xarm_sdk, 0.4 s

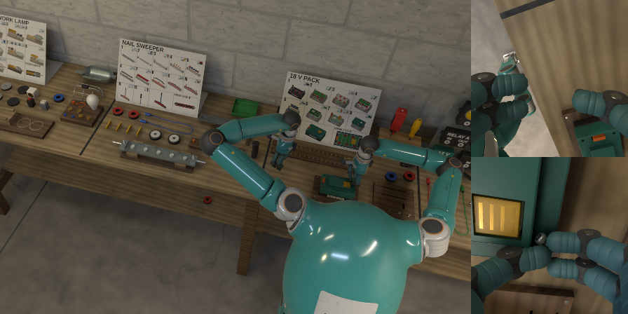R 421 -23 67, 5 2 -100, 98 22 5, 0, tips 0 -7 129, 12 6 131, -12 5 130. L 343 282 173, 0 0 -100, 93 -37 0, 33, tips 0 26 129, 12 -24 131, -12 -24 131. Base. Camera -786 299 1485, 64 10 -76, 22 -97 6
right.set_servo_cartesian([420.8, -23.4, 66.9, 177.0, -0.3, 102.4])
right.set_gripper_position(0)
right.move_thumb(0.0, -7.4, 129.4)
right.move_index(11.5, 6.2, 130.7)
right.move_middle(-11.5, 5.3, 130.3)
left.set_servo_cartesian([343.0, 281.9, 172.6, 179.8, 0.0, 68.5])
left.set_gripper_position(223)
left.move_thumb(0.0, 26.1, 129.2)
left.move_index(11.5, -24.0, 130.6)
left.move_middle(-11.5, -24.1, 130.7)
base.move(0.0, 0.0, 0.0)

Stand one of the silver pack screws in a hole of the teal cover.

right.set_servo_cartesian([420.8, -23.0, 66.6, 177.0, -0.2, 102.4])
right.move_thumb(0.0, -6.1, 127.9)
right.move_index(11.5, 4.9, 129.4)
right.move_middle(-11.5, 5.2, 129.4)
left.set_servo_cartesian([343.0, 282.1, 172.6, 179.8, 0.0, 68.5])
left.set_gripper_position(227)
left.move_thumb(0.0, 26.0, 129.3)
left.move_index(11.5, -24.3, 130.7)
left.move_middle(-11.5, -24.3, 130.7)
base.move(0.0, 0.2, 0.0)
